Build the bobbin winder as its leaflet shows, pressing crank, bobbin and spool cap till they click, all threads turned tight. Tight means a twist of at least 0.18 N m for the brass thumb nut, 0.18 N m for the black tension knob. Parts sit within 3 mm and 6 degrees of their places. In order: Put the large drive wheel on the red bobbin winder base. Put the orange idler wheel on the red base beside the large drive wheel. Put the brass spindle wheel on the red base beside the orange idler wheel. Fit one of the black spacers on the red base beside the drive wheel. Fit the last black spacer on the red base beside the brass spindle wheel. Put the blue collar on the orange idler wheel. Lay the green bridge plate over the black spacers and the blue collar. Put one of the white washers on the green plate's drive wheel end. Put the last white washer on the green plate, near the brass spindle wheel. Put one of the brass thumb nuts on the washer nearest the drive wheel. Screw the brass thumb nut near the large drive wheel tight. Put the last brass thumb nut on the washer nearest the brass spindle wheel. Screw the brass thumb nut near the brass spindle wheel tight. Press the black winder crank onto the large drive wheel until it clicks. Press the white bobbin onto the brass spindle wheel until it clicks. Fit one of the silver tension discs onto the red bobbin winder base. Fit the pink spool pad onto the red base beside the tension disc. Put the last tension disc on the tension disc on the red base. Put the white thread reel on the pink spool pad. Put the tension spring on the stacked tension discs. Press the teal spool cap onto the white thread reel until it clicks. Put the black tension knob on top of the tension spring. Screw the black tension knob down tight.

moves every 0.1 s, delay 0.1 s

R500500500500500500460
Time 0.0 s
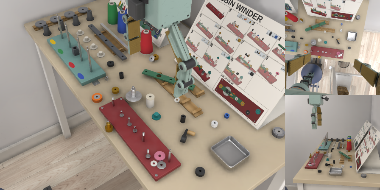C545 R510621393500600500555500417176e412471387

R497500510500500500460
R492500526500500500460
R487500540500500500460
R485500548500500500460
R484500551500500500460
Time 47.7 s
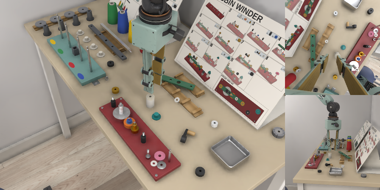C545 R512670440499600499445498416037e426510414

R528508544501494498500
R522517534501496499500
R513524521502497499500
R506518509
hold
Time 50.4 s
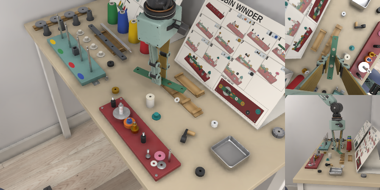C545 R514671445503600501440503420024e426510416

R470488456499512503500
R470488456498513503500
R470489455498513502500
R470491456498512502500
R473497459499511502500
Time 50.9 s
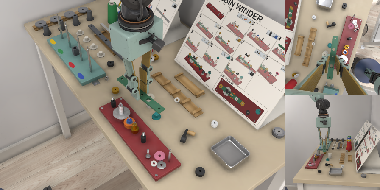C545 R499665424502600501425502434024e414497402

R483511474499507502500
R493524490
R500520499
R501508500498500501500
R500499500
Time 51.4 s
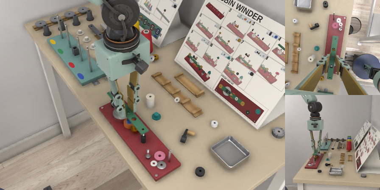C545 R489670410500600501417501445024e413496397

hold
hold
R500502500
R500505500
R500508500
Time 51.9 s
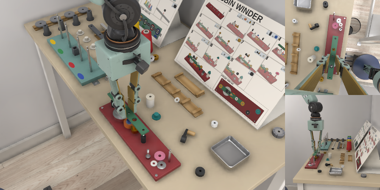C545 R490671410500600500417500445024e414496397

R500509500
R500506500
hold
hold
hold
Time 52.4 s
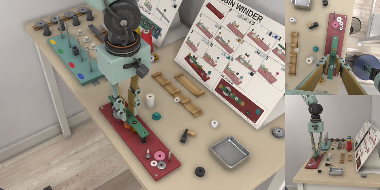C545 R490674410500600500417500445024e416498398

R500503500500498500500
R500505500
R500505500500501500500
R500503500500504500500
R500504500500501500500
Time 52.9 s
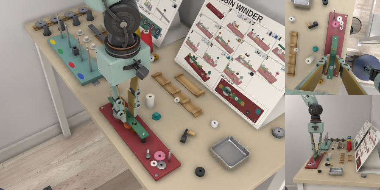C545 R490675410500600500417500445024e417498398

R500504500500496500500
R500503500500498499500
R500502500500501500500
R500501500500501500500
hold
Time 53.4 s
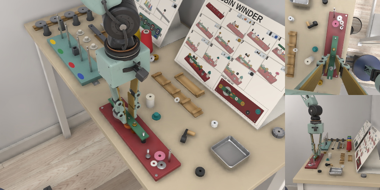C545 R490676410500600500417500444024e417499398

hold
R500501500500500500512
hold
hold
hold
hold
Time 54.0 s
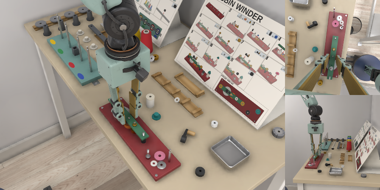C545 R490677410500600500417500445037e418499398

hold
R501497500
R502483501
R505471503500499500500
R512476507500489497500
R522491511499478494495
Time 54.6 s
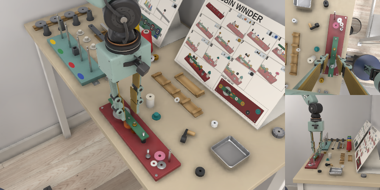C545 R490670410501600500417500444037e414496398

R528502514498473492500
R530505515498472491500
R531506515498472490500
R531505515499472490500
R531505516499472490500
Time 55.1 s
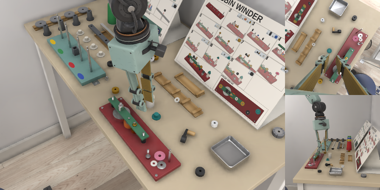C545 R505669417513599500452507413032e416498401

R531506515499472490500
R529506515499473490500
R528504514500475490500
R526504513500477491500
R523505511500478492500
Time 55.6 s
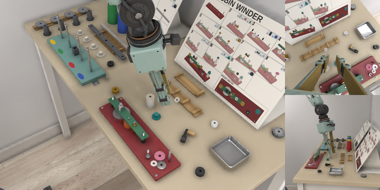C545 R520672425526596508501508400032e421503403

R522504512500480492500
R522503511500481492500
R521504511500481493500
R520505510500481493500
R518509509500484494500
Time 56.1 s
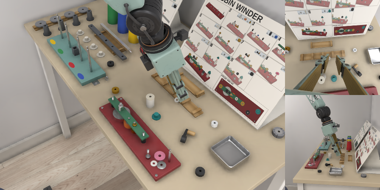C545 R532674431533593517538503408032e427508402

R514514506500488495500
R508512504501493497500
hold
hold
R500501500
